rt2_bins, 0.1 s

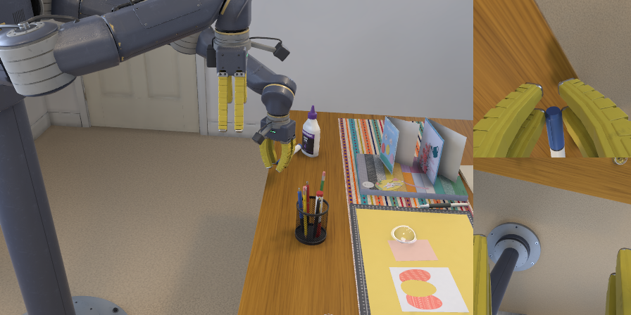R 716 -206 406, 0 0 -100, 15 -99 0, 110. L 752 202 54, 0 0 -100, -93 37 0, 15. Camera 927 -1111 848, -19 84 -50, 98 21 -1

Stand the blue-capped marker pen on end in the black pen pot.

0 128 128 128 128 128 128 0 129 126 133 124 127 130 232
